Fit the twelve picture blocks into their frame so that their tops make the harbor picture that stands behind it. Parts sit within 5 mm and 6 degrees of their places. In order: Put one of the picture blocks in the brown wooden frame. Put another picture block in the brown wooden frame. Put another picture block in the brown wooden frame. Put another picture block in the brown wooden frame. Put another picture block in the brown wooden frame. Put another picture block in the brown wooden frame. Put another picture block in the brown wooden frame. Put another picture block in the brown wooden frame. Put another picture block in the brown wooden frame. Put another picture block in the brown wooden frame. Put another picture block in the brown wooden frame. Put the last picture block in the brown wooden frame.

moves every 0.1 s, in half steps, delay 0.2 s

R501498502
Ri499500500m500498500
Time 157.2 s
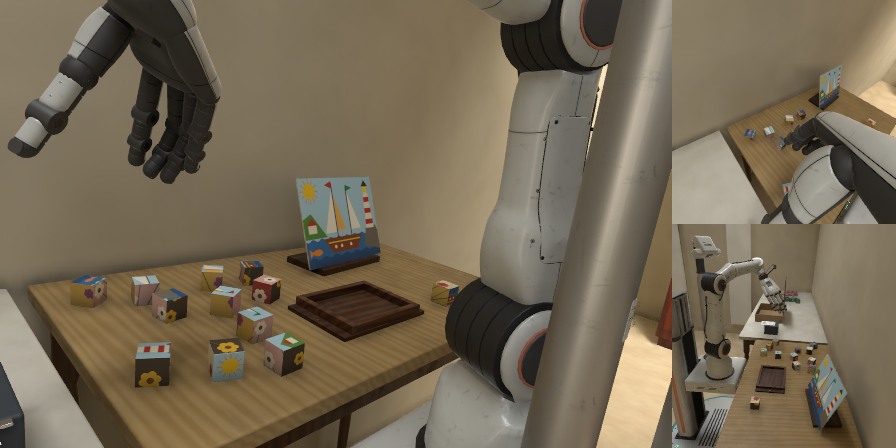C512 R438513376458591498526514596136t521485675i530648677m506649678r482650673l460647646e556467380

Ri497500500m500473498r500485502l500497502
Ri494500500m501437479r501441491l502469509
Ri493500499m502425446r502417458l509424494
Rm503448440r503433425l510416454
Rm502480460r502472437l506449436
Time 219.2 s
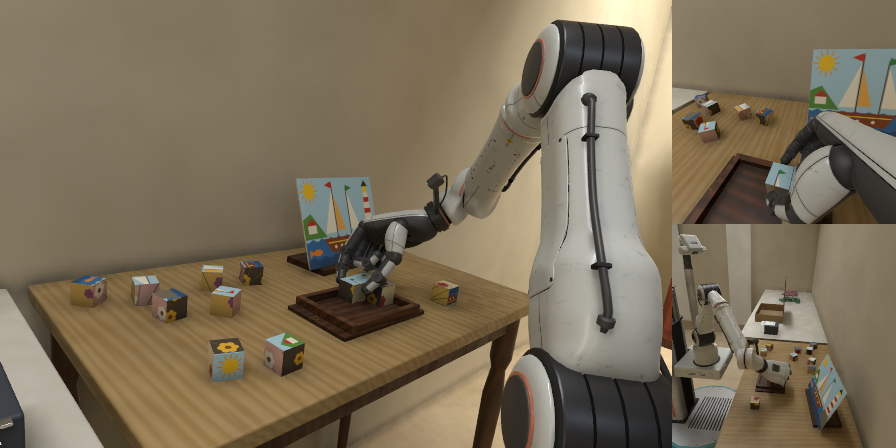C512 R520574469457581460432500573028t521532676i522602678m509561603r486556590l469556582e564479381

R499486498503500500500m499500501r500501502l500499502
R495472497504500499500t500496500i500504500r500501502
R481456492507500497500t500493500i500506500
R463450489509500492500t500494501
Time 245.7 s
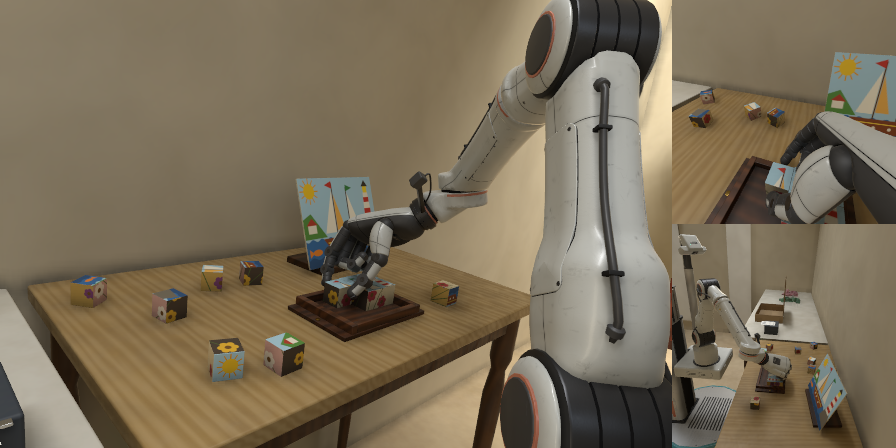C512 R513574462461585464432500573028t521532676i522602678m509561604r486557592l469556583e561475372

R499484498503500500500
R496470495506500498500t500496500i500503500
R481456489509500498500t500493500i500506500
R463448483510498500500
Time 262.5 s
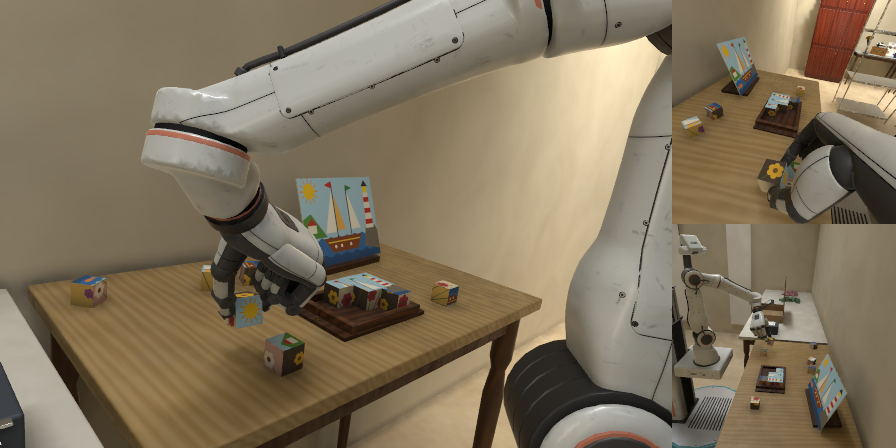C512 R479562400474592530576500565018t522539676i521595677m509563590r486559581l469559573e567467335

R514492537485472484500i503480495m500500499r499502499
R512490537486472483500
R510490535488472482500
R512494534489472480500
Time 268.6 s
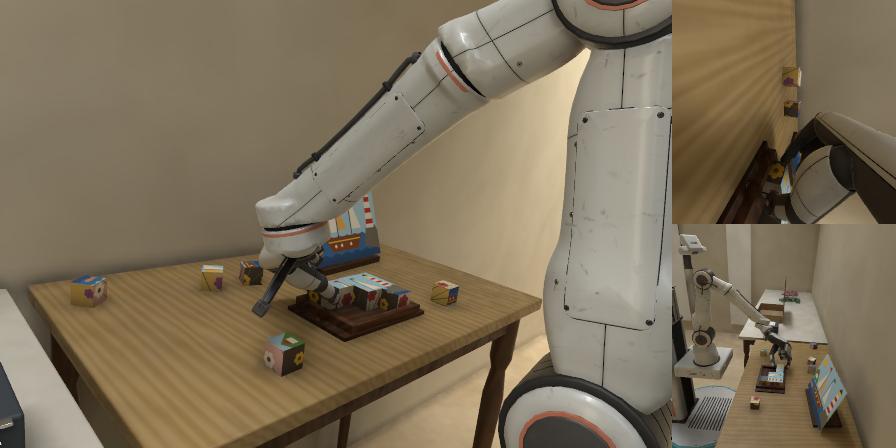C512 R502575452557562554432499573030t521531676i521603678m509562603r486555591l469555583e552468343

Rr499501502
R503500497
hold
Rr500501500
hold
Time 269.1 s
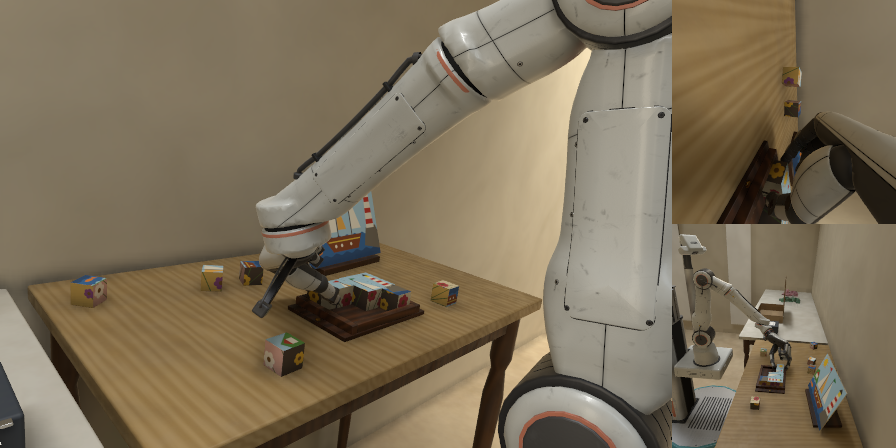C512 R502575452557562554432499573030t521531676i521603678m509562605r486556594l470556584e552468343

hold
R501486502
R500470503498500501500t500496500i500503500
R493454508494502505500t500494500i500506500
R486446514492506509500i500505500
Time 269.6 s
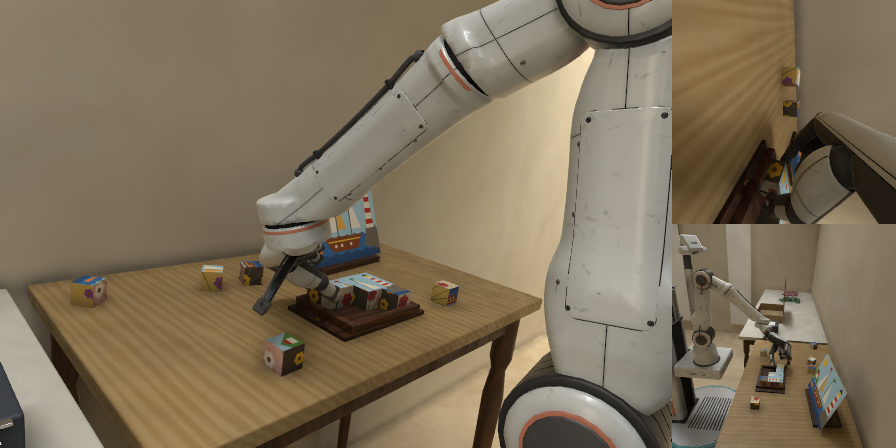C512 R502573452557562554432499573030t521531676i521603678m509562605r486557594l470556584e553467343

R474454526488508514500
R468470533484508518500
R461476541480510523500
R460478543480512526500
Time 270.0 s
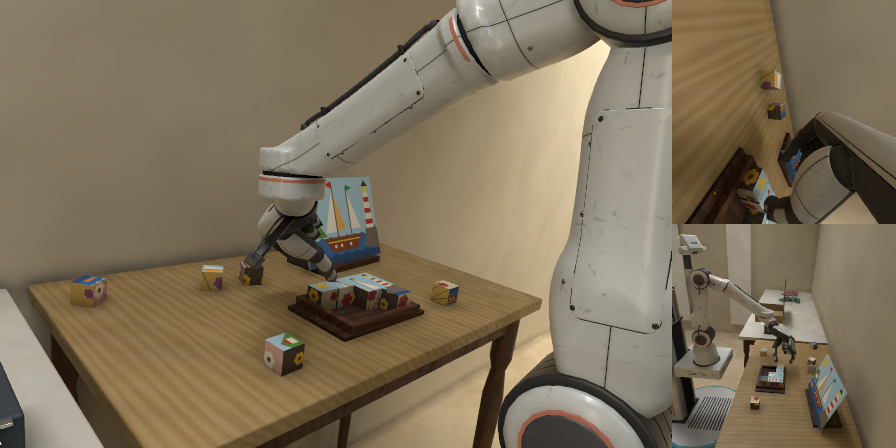C512 R498564456554571546435500576038t521525676i521608678m509562605r486557594l470556584e555467341

R458480544480512526500
R460484543481512528500
R458488544483512529500
R461490541483512529500
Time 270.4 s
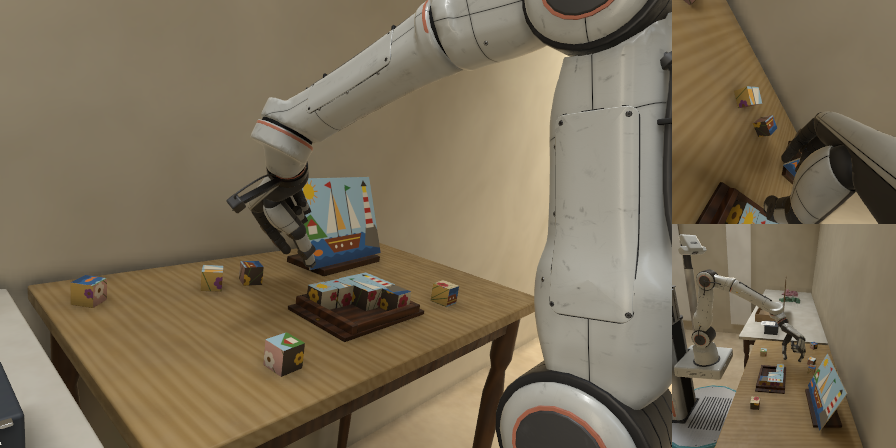C512 R487561466541587527443501582038t521525676i521608678m509562605r486557594l470555584e548469350

R461494544483512529500
R463496543485512530500
R463500543485512530500
R464500539488510530500
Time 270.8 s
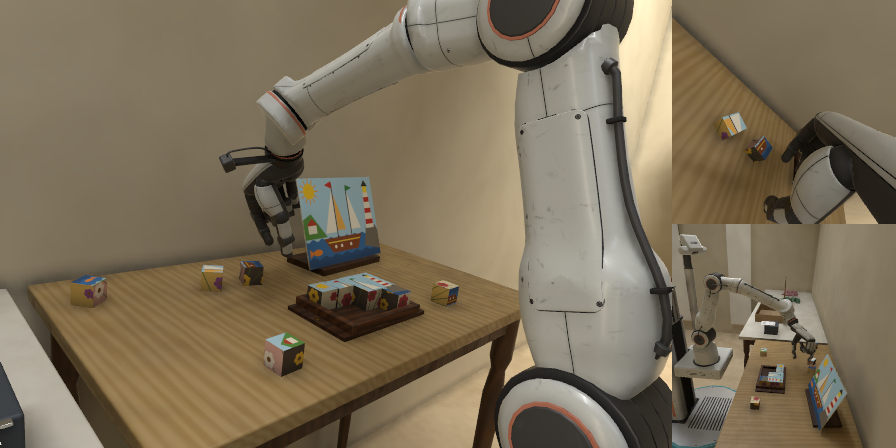C512 R478560473526596513450501587038t521525676i521608678m509562605r486557594l470556584e544471357

R468500536489510527500
R474500528490510523500
R481502518494506518500
R490500510499504511500
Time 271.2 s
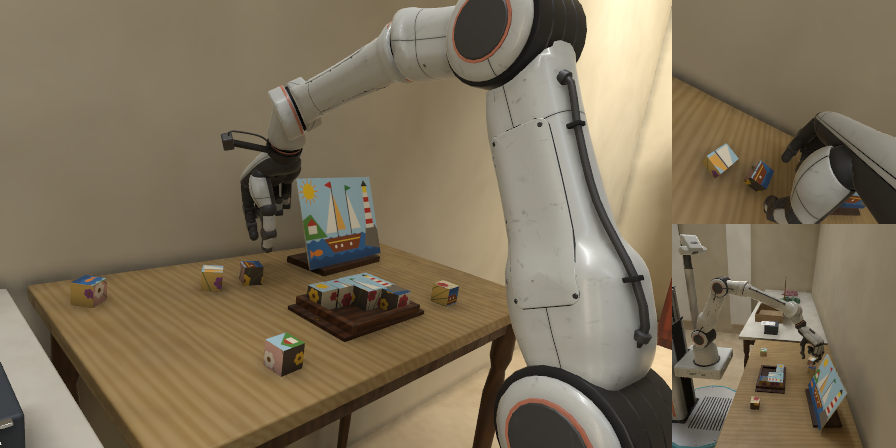C512 R469561481507600502457501590038t521525676i521608678m509562605r486557594l470555584e540475367

R498498504499502506500
hold
R502500499
hold
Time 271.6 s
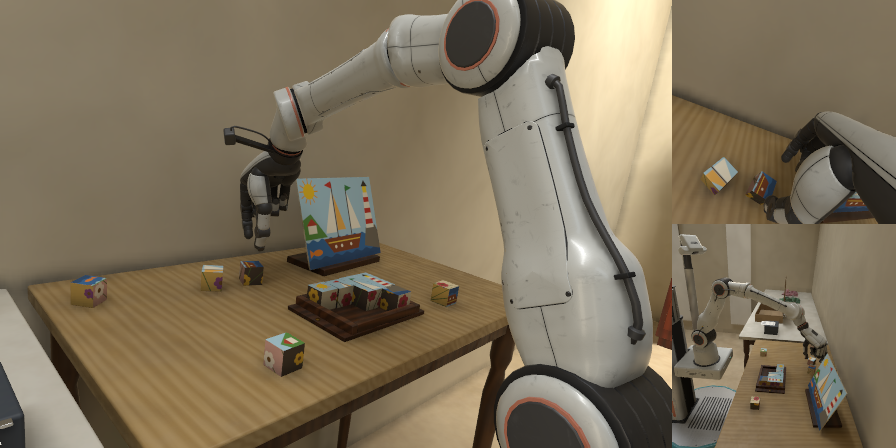C512 R467561483500600499459501591038t521525676i521608678m509562605r486557594l470555584e539476370

R500502497
R500522497
R500544497t500503500i500498500
R502556499500502500500t500504500i500497500
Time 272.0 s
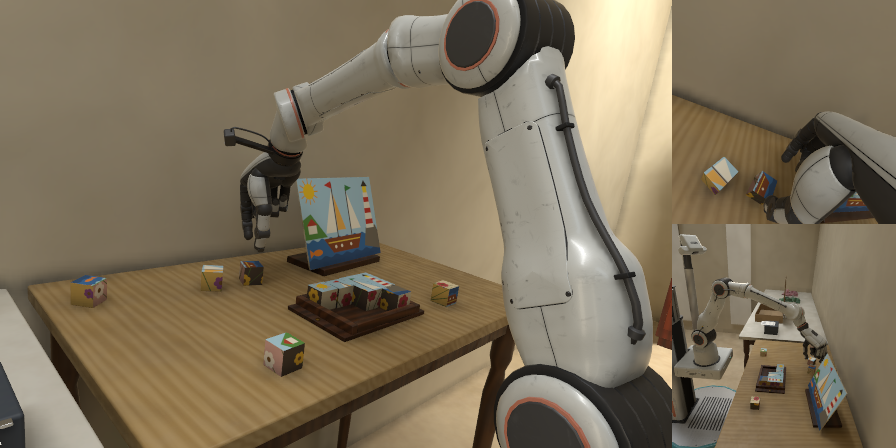C512 R467563483500600500459500591038t521525676i521608678m509562605r486557594l470555584e538476370

R503552497t501510499i501491499m500499496r500501497l500500497
R503540497t500504500i500496500m500499500r500500501l500500501
R502526499t500503500i500497500r500500501l500500501
R502512499t500509499i500491499m500500498r500500498l500500499
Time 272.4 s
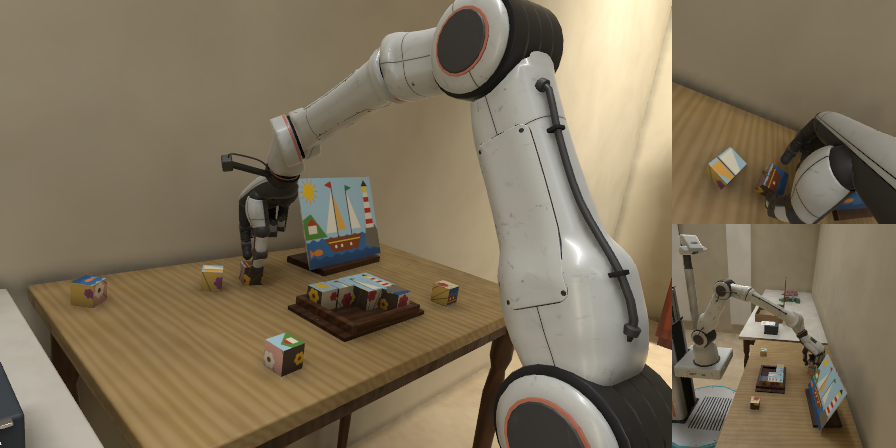C512 R467573483500600499460501592028t522532676i522602677m509562603r486558592l470556583e537477372

R502504499t500501500i500498500m500501501r499500500l501500500
Rt500496501i499502501r500500501
Rt500499500i499500500
Rt501510499i501489498m500500498r500500497l500501498
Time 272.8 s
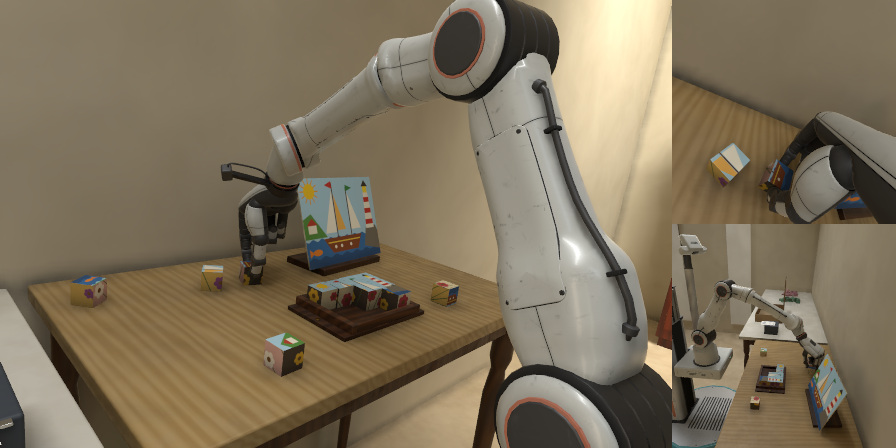C512 R467576483500600499460500592022t521536676i522598678m509562604r486557593l470555584e537478372

Rt500501500i500497500m499500500r500499500l500500501
Ri500500501r500500501l500500501
Rt500505499i500495499m499500500r500501500l501500500
Rt501516497i502484496m500500496r500500496l501500496
Rt502522495i503479494m501500495r500500496
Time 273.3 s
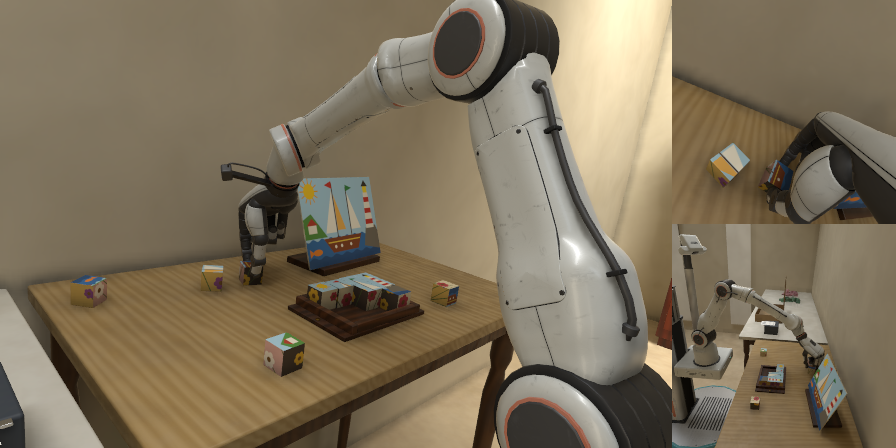C512 R467576483500600499460500592022t522536676i522597678m509562604r486557593l470555585e537478372

Rm501500495r500500496l501501496
R502496499t501520495i502480495m500500496r500500496l501501496
R502484499m500500496r500501496
R505466496500502500500i502480494m500500496r500501496l500501497
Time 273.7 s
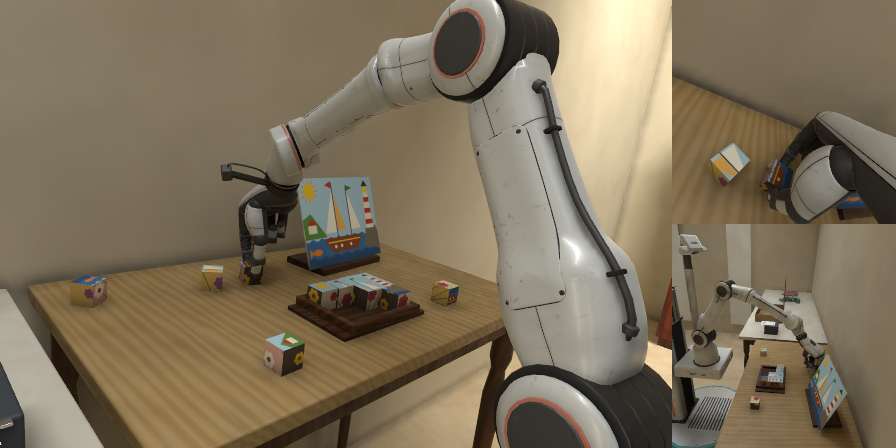C512 R467576483500600499460500592017t522539676i522595677m509562599r486557589l470556580e537478372

R512440493500506500500m500500496r500501496l500501497
R523426487500512500500m500500496r499501496l500501497
R536434478500520500500t502521494m500501496r499501497l500501497
R547456470500528500500
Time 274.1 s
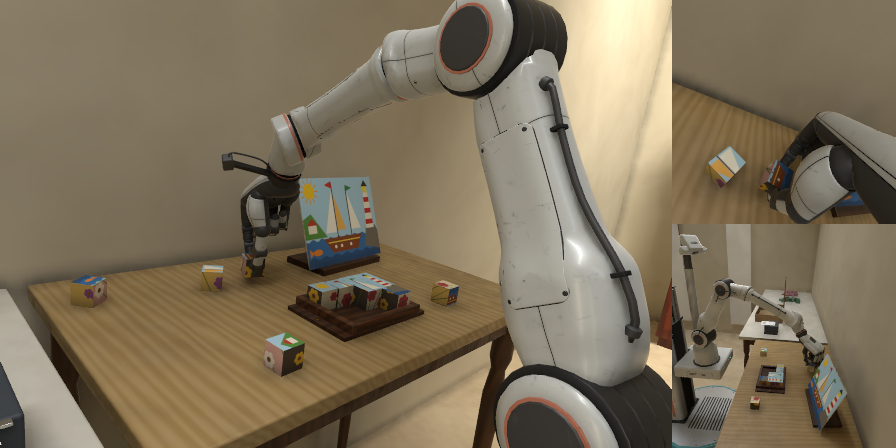C512 R468567482500600499463500593017t521539676i521594677m509562593r486558583l470558575e540475368

R556476465502532499500m500502498r500502498l500501498
R562484463500534497500
R565490463499536498500
R564492464499536498500r499502499
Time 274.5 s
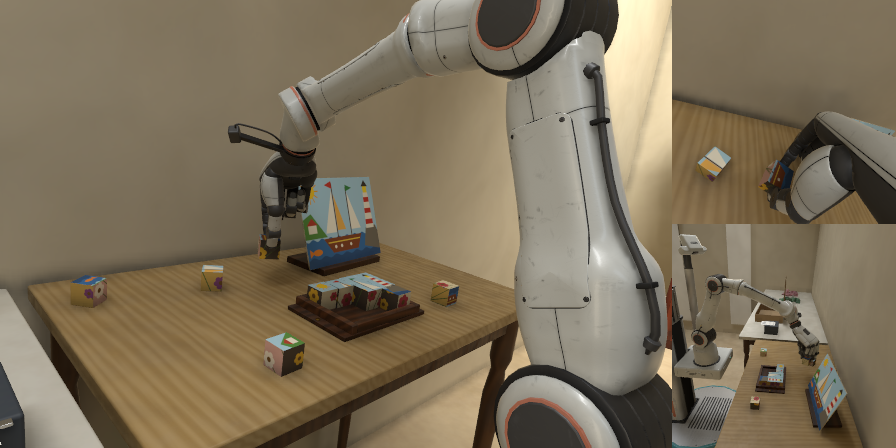C512 R477559477499600501480499598018t521539676i521594677m509563590r486559580l469559573e544472360

R562496463497536497500
R564498461497536497500
R564500461497536497500
R564502461497536497500
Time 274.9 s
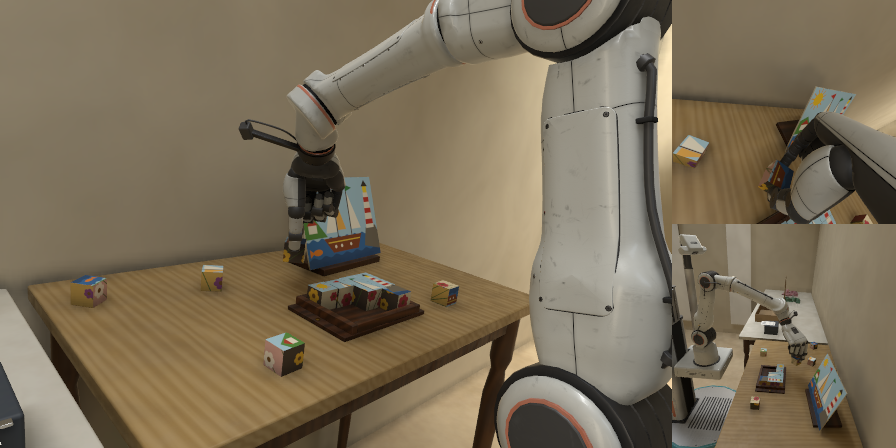C512 R492557468499600500510500599018t521539676i521594677m509564589r485561579l469559572e551468350

R562504463497534497500
R564506464497536497500
R564508464500536497500
R562510463500536497500
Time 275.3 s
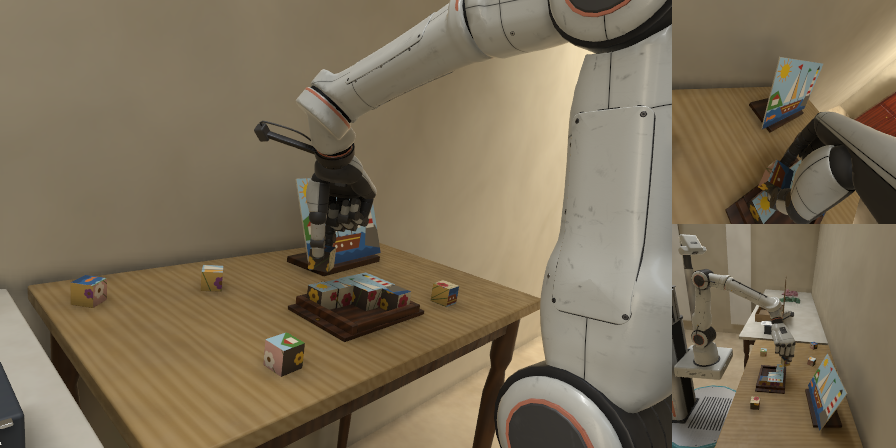C512 R506558460499600500536500593018t521539676i521594677m509564589r485561579l469559572e555467343

R564510461497536497500
R561510464497534497500
R556508468497532497500
R546506474497526497500
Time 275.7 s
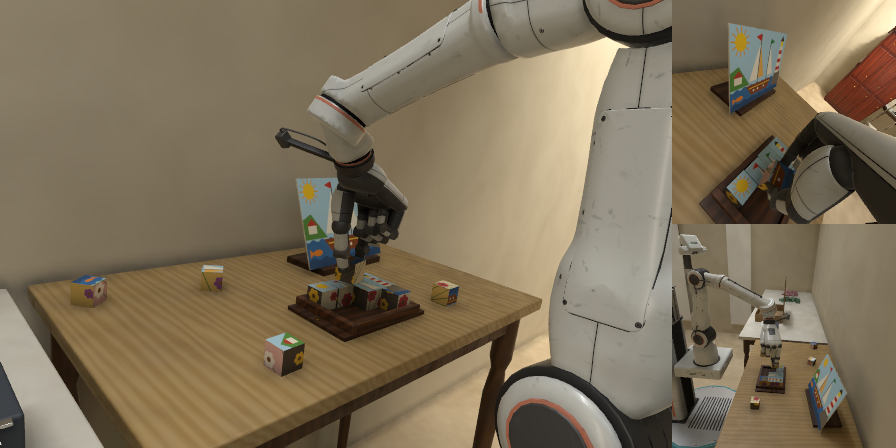C512 R517559453499600501557500582018t521539676i521594677m509564589r485561579l469559572e558467339

R533506481499518498500
R521504488499512498500
R511502494
hold
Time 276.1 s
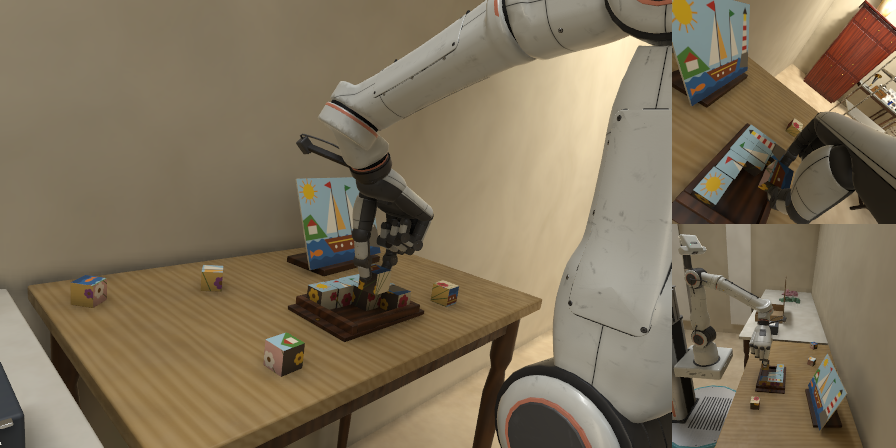C512 R527561447499600501571500570018t521539676i521594677m509564589r485561579l469559572e560467336

hold
hold
R499516498
R496532498
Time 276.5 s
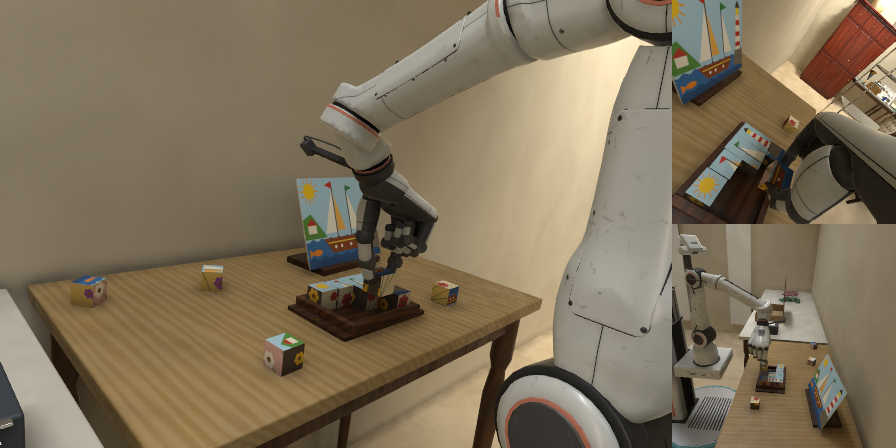C512 R529561447500600500573500568018t521539676i521594677m509564589r485561579l469559572e560467336

R494532502501500502500
R492522506
R495514507
R497512505
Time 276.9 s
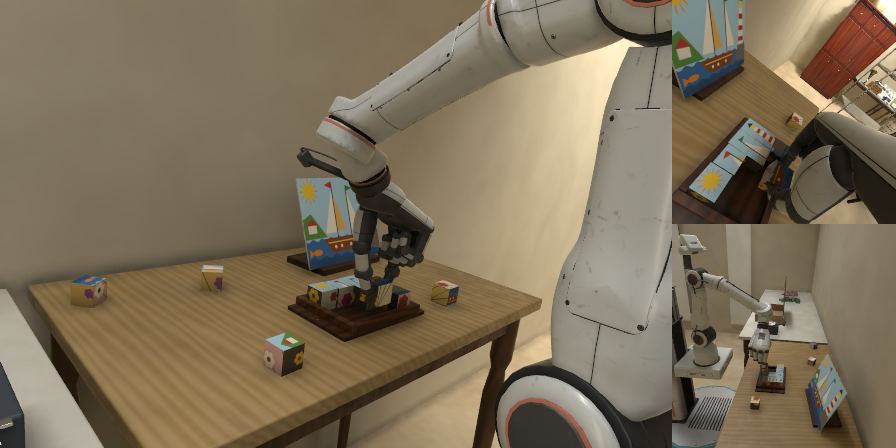C512 R527567447500600501573500568018t521539676i521594677m509564589r485561579l469559572e558467339

R498512501
R500514500t501520495
R500514500
R502516499
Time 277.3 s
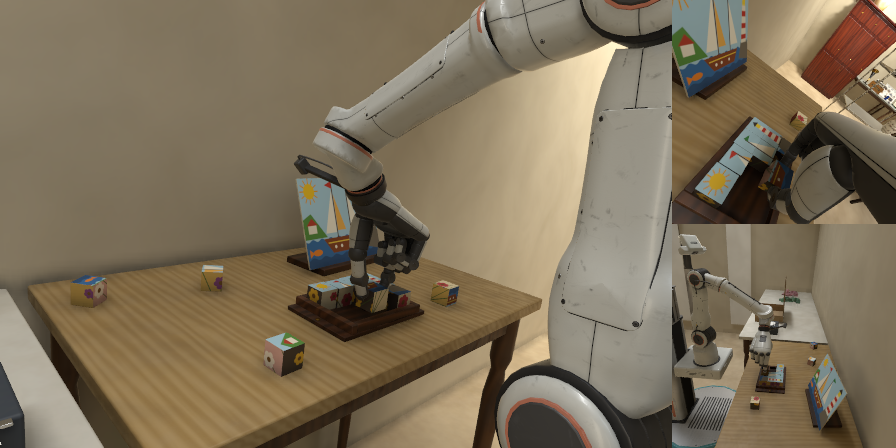C512 R527570448500600501573500568018t521539676i521594677m509564589r485561579l469559572e557467341

R502516499
R502514499t501516496i503485496
Rt500505499i501495499
Rt500499500i500501500
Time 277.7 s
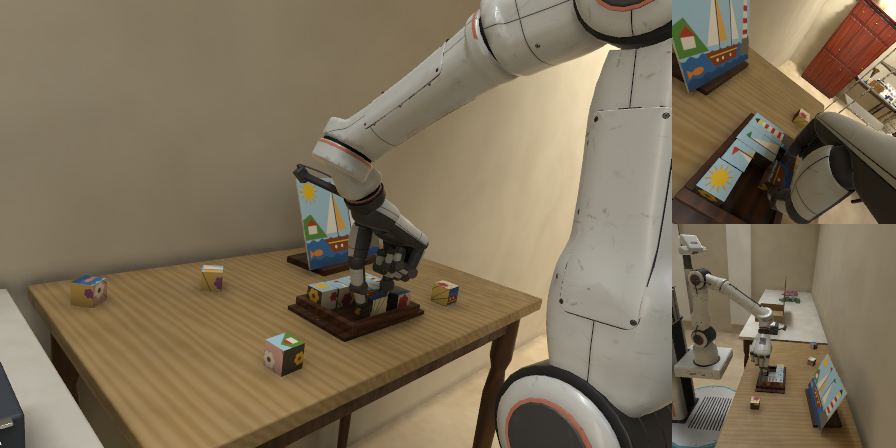C512 R527574448499600501573500568019t521539676i521594677m509564589r485561579l469559572e556467342

Rt500498500
Rt500498500i500501500
Rt500498500i500502500
Rt500495500i500505500m500499502r500499502l500499502
Ri500505500m500499508
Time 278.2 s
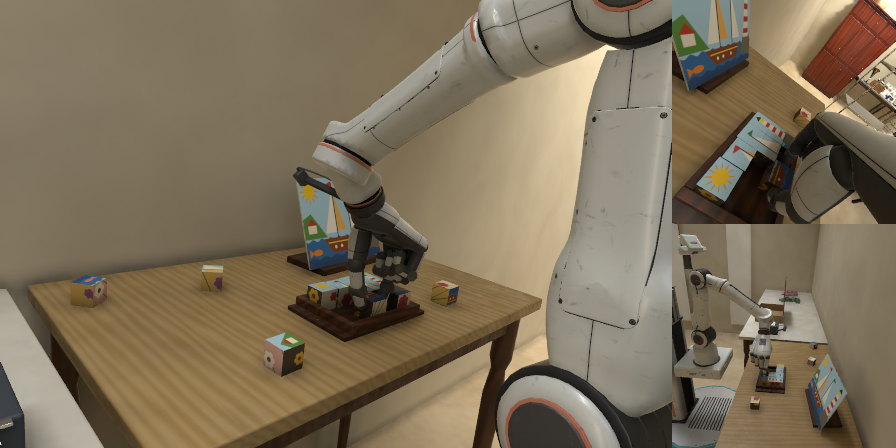C512 R527574448499600501573500568022t521536676i521597678m509564589r485561579l469559572e556467342

Rt500496500i500503500m500497511r500497508l501497507
Rm499498510r500498505l501499504
Rm499500507r501496506l501498507
R497496497508500491500m500500503r501497505l501499506
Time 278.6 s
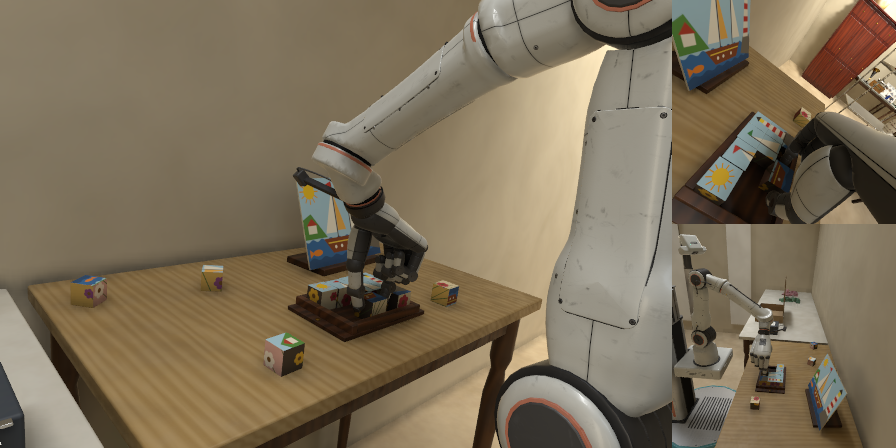C512 R527574448499600501573500568028t521532676i521602678m509562597r486559583l469558575e556467342

R496492495516500482500m500501503
R494490492522500477500r500500503
R492490493526500474500r499501502l501500501
R495492497523500474500
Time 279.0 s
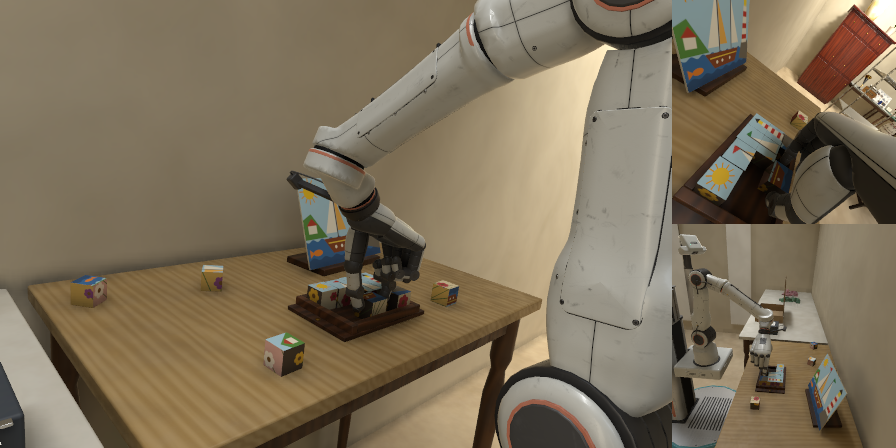C512 R527573448508599509573488568029t521531676i521602678m509562604r487555591l470556583e556467342

R500492500520500477500r500501502
R512496511513500487500
R521500519r500501501
R526500523
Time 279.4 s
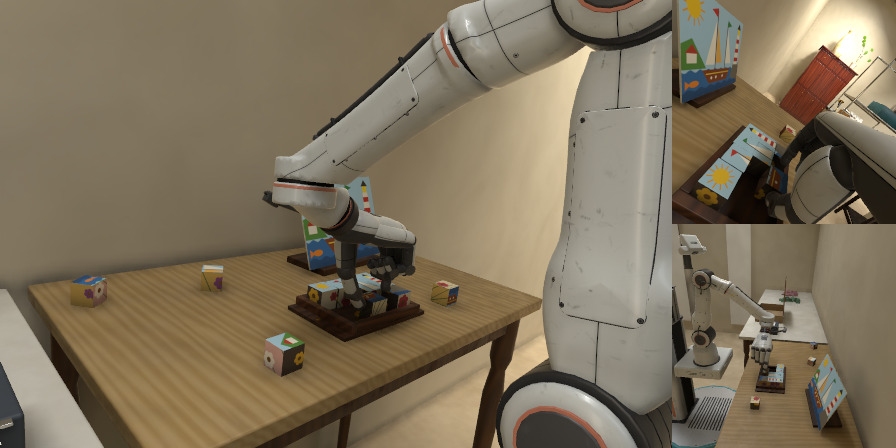C512 R527571448525594524568465564029t521531676i521602678m509562605r486556593l470556584e552468345

R523498520
R517498515
R510498510
R504500502
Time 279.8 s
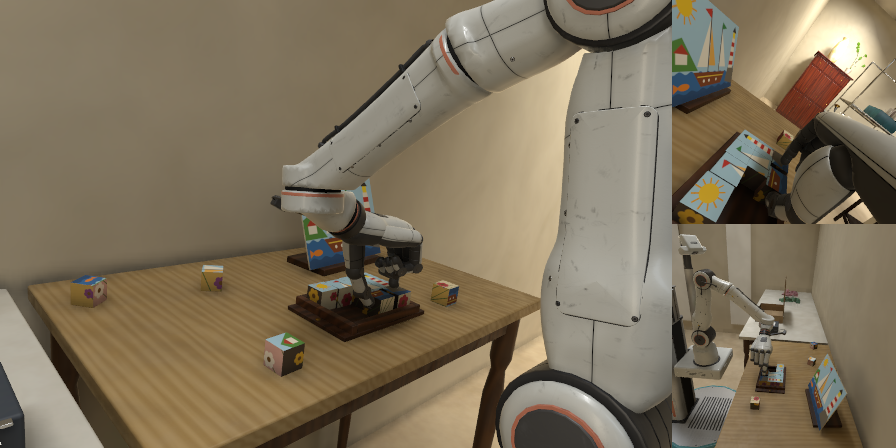C512 R532571453525594525569465564030t521531676i521602678m509562605r486557594l470556584e553468345

R499500496
R496500495
hold
hold
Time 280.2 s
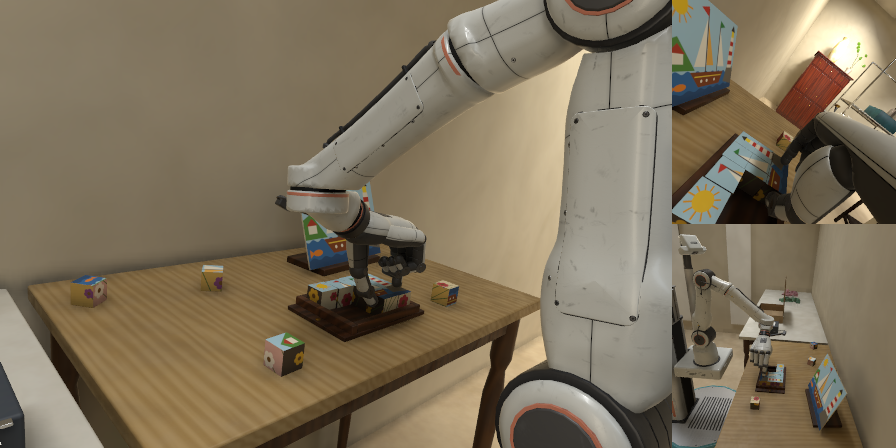C512 R532571453525594525568465564030t521531676i521602678m509562605r486557594l470556584e553468345

R502498499
R502496499
R500486500
R496472501t501496500i500504500
R483458501501502504500t501494500i500506500
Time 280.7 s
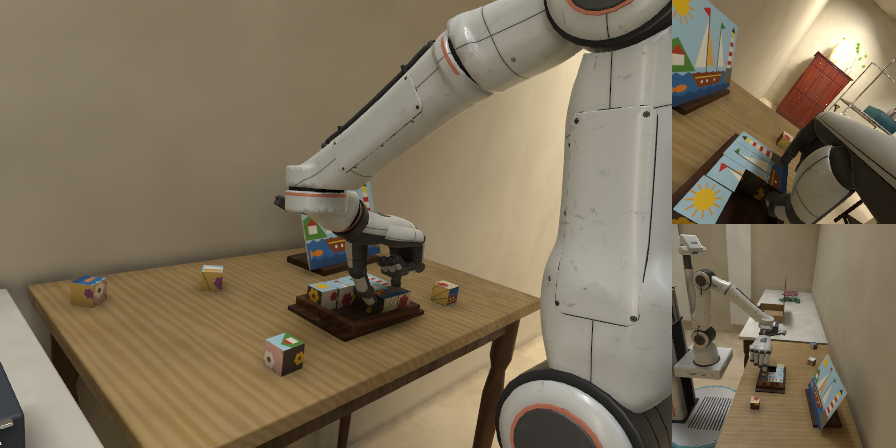C512 R532571453525593525568465564030t521531676i521602678m509562605r486557594l470556584e553468345

R466452502502506509500
R443462505503508513500
R421480507504510517500
R409488509506514521500
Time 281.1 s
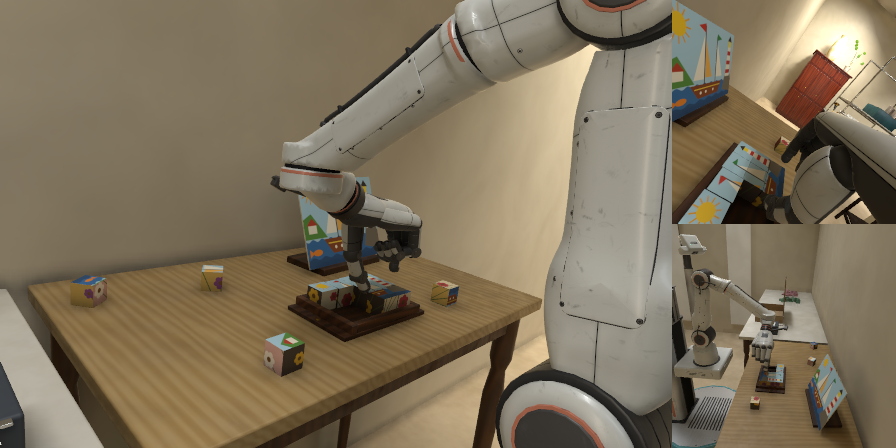C512 R526562454522594526572467561038t522526676i522608678m509562605r486557594l470556584e553468344

R404492508506514521500
R401494508508514522500
R401496508510516522500
R401500508510516522500
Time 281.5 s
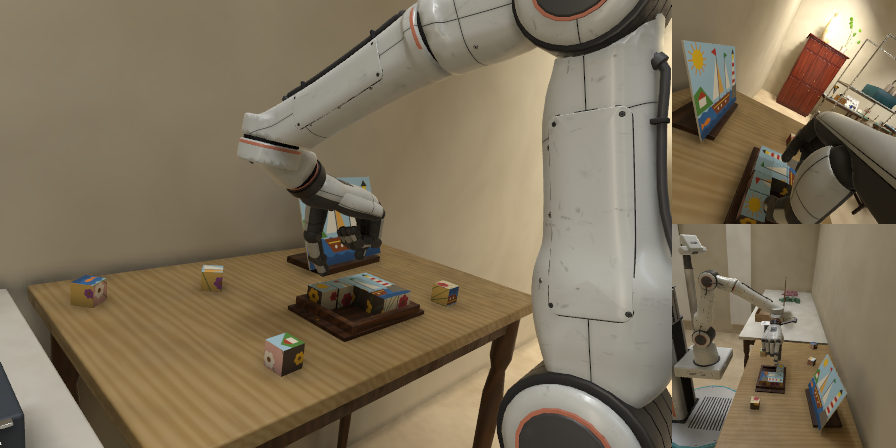C512 R509560455512595528581474553038t522525676i522608678m509562605r486557594l470556584e546469349

R401504508510516522500
R400508506513516523500
R401510505515516522500
R404510505515518522500
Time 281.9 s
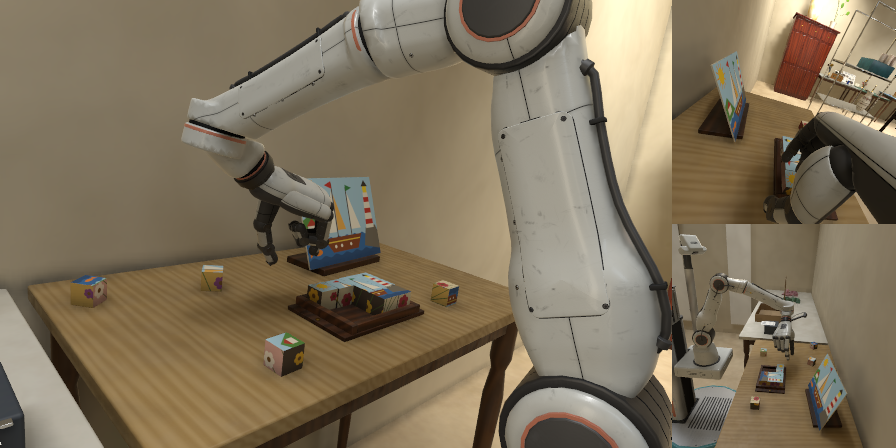C512 R486559457501594535590484541038t522525676i522608678m509562605r486557594l470556584e534473357

R404512505515518522500
R413512506514516517500
R427510505511512514500
R450506504509508511500
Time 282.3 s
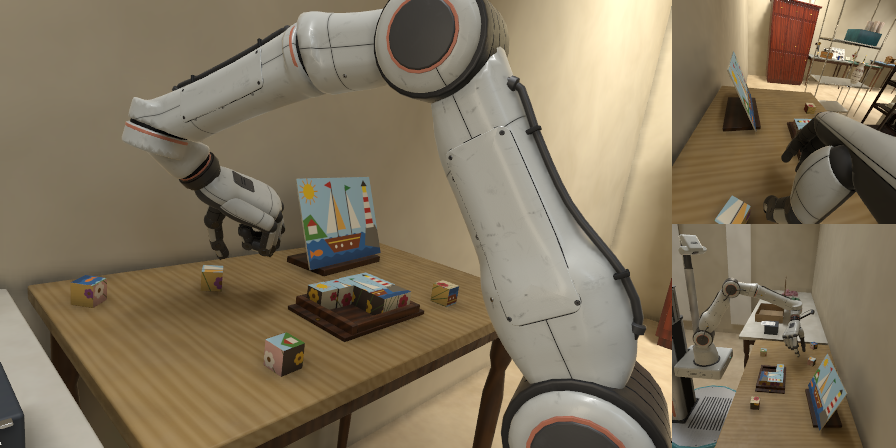C512 R464562459494589545596494526038t522525676i522608678m509562605r486557594l470556584e520481362

R471504503506504508500
R488502502504502505500
hold
hold
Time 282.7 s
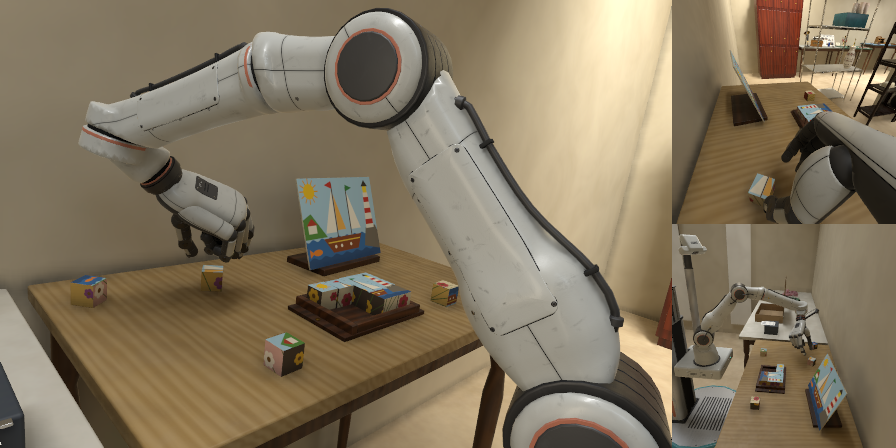C512 R451564460491585552598499518038t522525676i522608678m509562605r486557594l470556584e511487365

hold
hold
hold
R503496500
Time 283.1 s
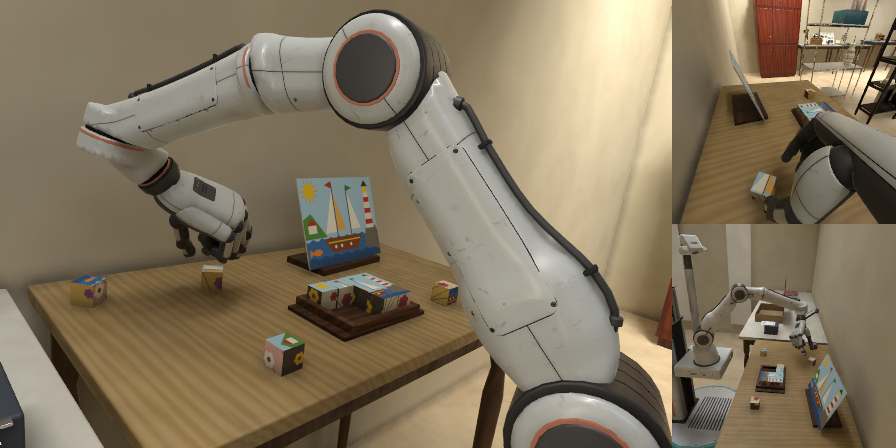C512 R451564460491585552598500518038t522525676i522608678m509562605r486557594l470556584e511487365

hold
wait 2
R500520513
R499540527500498500500t500503500i500498500
R498548530t500504500
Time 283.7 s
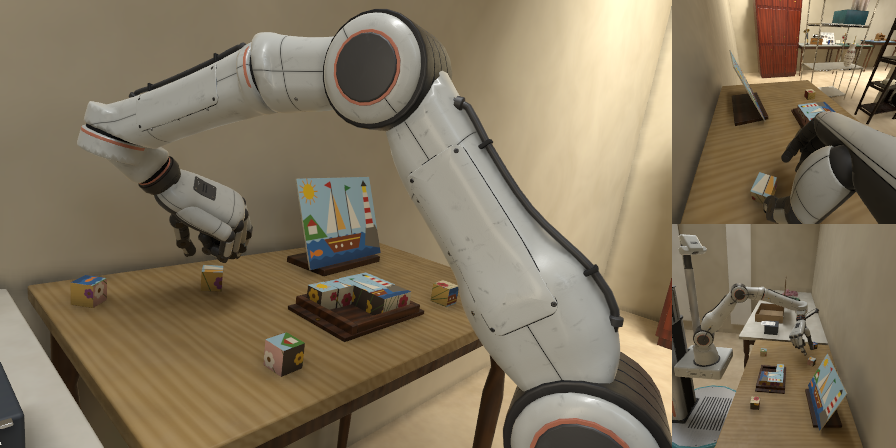C512 R451564461491585552598500518038t522525676i522608678m509562605r486557594l470556584e511488366

R499540527t500509499i500492499m500500497r500501497l500500498
R499532521t500503500i500496500m500500501r500501500l500500501
R500524516t500501501i500497501m500500501r500500501l500500501
R501510507t500503500i500497500m500500501r500500501l500500501
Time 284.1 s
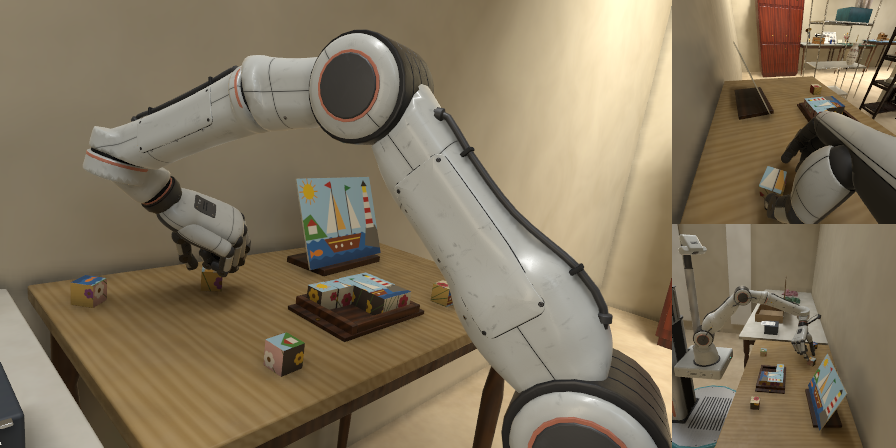C512 R450573466491585552598499519032t522530676i522605678m509562604r486557593l470556584e508491369

R501502502t501513498i501487498m500500496r500500496l500501497
Rt500499500i500499500m500500501r499500500l501500500
Rt499498501i499501501m500500502r500500502
Rt500500501i500499500m500500502r500500502
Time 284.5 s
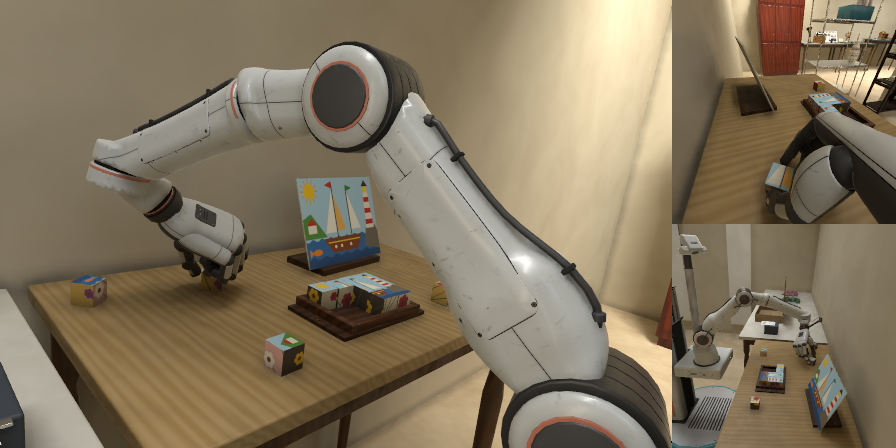C512 R450576469490585552598500519022t522536676i522598677m509562604r486557592l469556584e507493371

Rt501512498i501488497m500500497r500500497l500500497
Rt500501500i500498500m500500501r499500500l500499500
Rt499500500m500500501r500500501l500500501
Rt500509499i500493499m500500499r500500499l500501499
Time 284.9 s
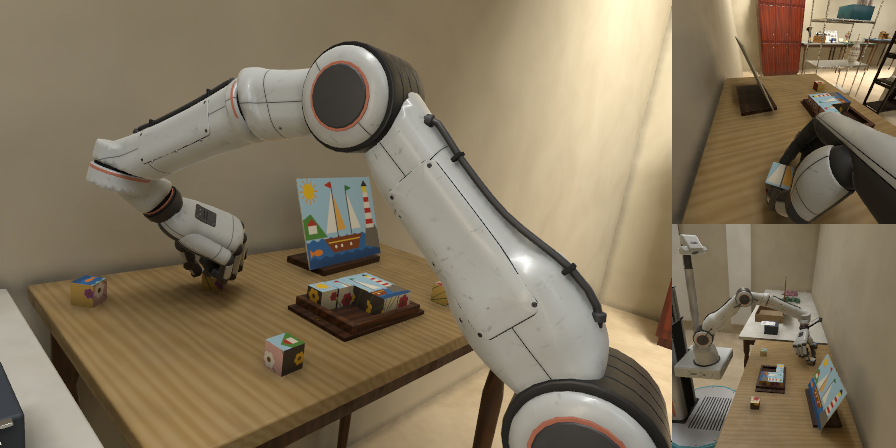C512 R450576469490585552598500519019t522538676i522595677m509562603r486557592l470556583e507493371

Rt501519496i502483496m500500495r500500496l501501496
Rt502521494i503479494r500500496
R502496499m500500495r500500496l501501496
R504482499503498503500t502521494i503478494m500500496r500501496l501501497
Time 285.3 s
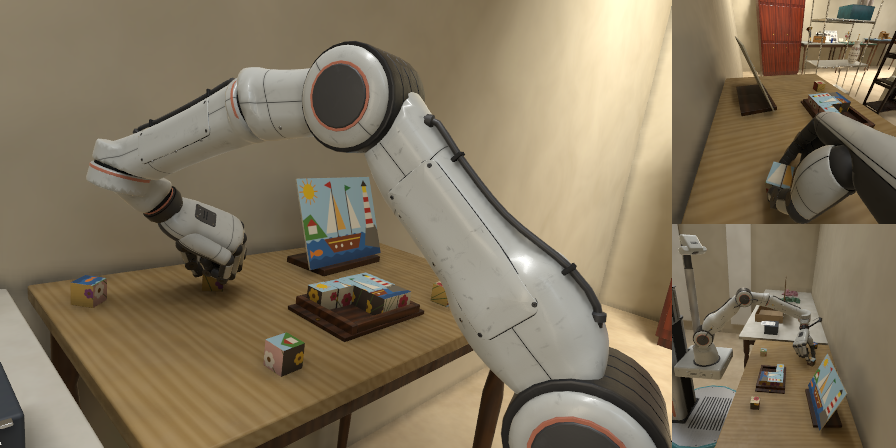C512 R450576469490585552598500519017t521540676i522596678m509561602r486557591l470556582e507493371

R506466498504496505500m500500496r500501496l501501497
R512444496505490503500m500500496r500501496l500501497
R519434495507484502500i502479494m500500496r500501496l500501497
R525442493507478499500m500500496r500501496l500501497
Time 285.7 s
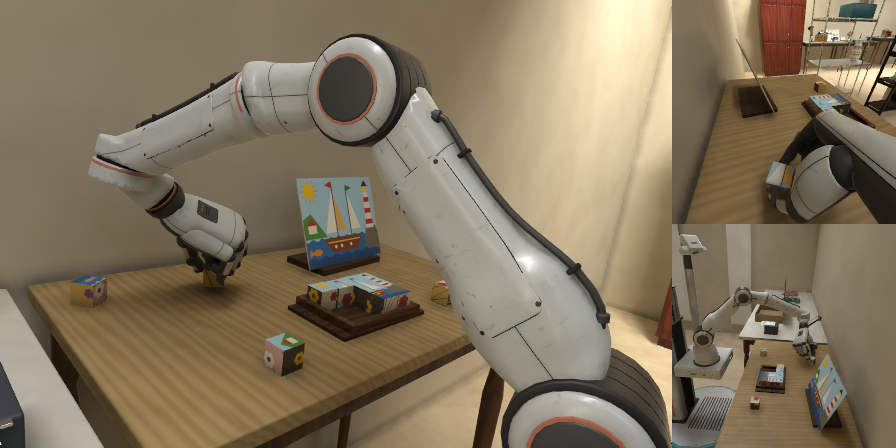C512 R450571468487584553598501521016t521540676i523595678m509561596r486558585l470557577e511489368

R529462495506472495500m500501497l500501497
R531480493504468492500m500501497r499502498
R535490492504468492500
R537492491504468492500m500502498r499502499
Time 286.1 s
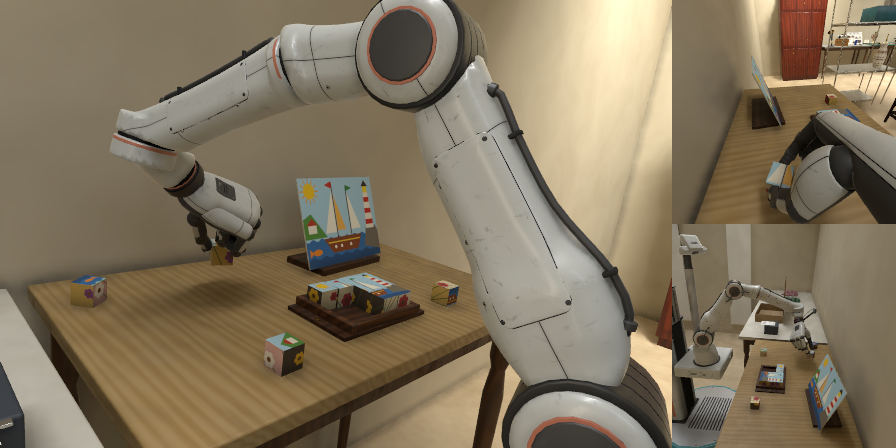C512 R455561467479581554592498539017t521540676i522595678m509562591r486559581l469559573e523479361

R537494491505468493500
R537492491503468495500
R538492490503468495500
R539492491503468497500
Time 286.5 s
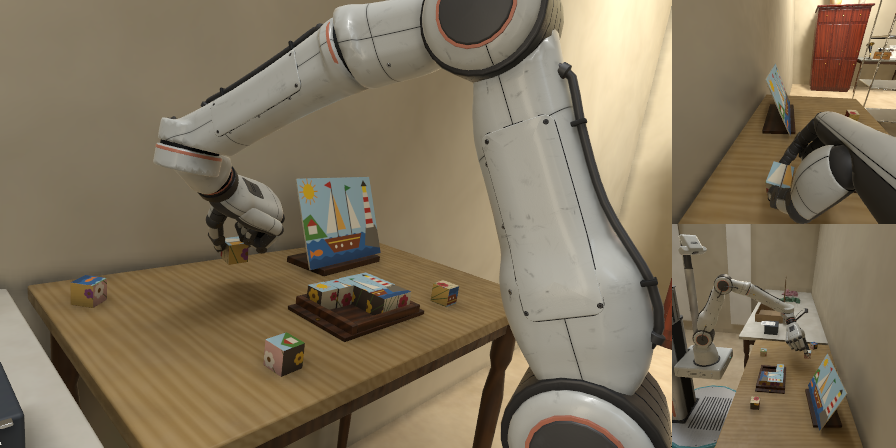C512 R462560465470581550579492561018t521540676i522595678m509564588r485561580l469559572e536472354

R541492490503468497500
R545492489504468499500
R547492491504468499500
R547494491503468500500
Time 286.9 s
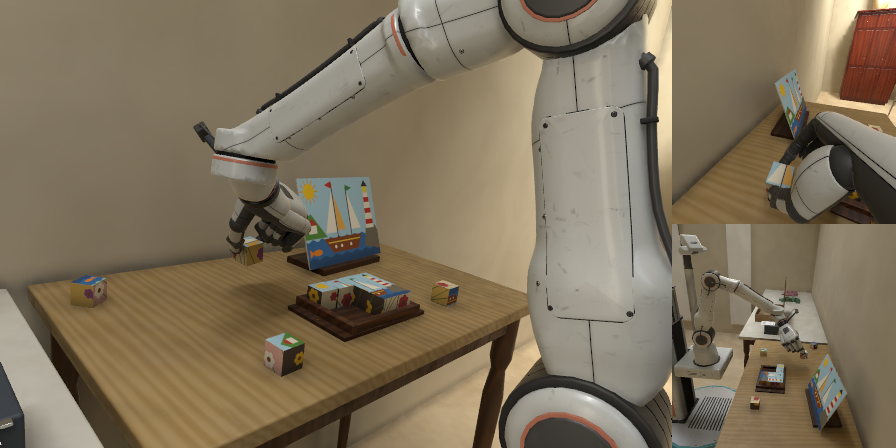C512 R468559464462581544564488576018t521540676i522595678m509564588r485561580l469559572e546469348

R547494491503468500500
R548494490503470500500
R548494490503472500500
R548496490503472497500
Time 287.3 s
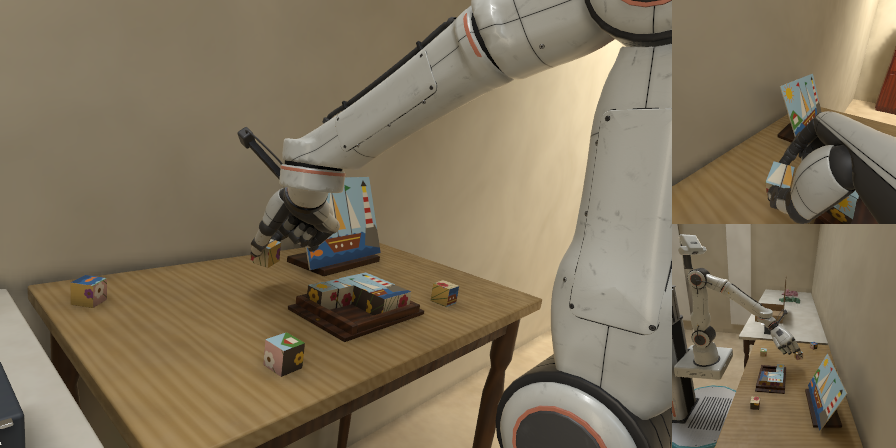C512 R479558461451580534540486590018t521540676i522595678m509564588r485561580l469559572e560467336

R548498490503472497500
R547500491502472499500
R547500491500474500500
R547502491499474498500
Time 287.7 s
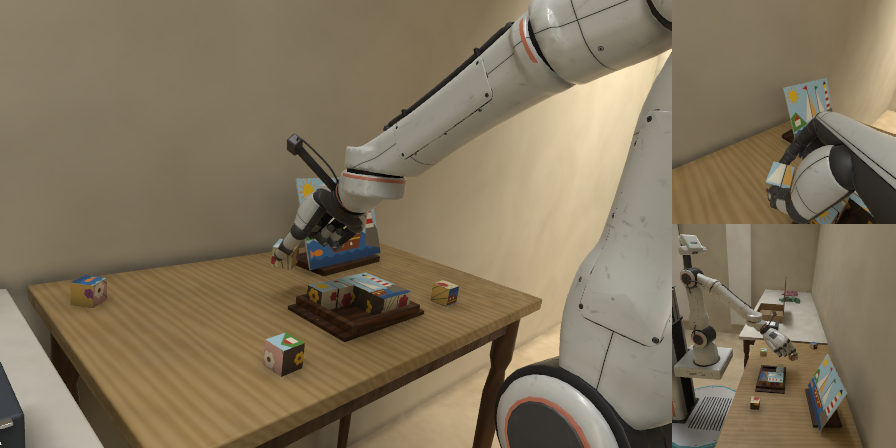C512 R488558458446580525520484597018t521540676i522595678m509564588r485561580l469559572e564468328

R545504489496472495500
R544506491496472495500
R543504493496472495500
R543504493495472497500
